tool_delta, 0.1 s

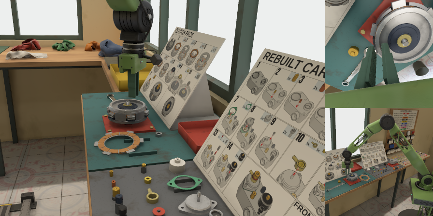R -79 276 879, 0 100 0, -25 0 -97, 13. Base. Camera 1154, 1 33 94, 100 -4 0

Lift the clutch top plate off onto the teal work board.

R499498512500500499500 B500500500
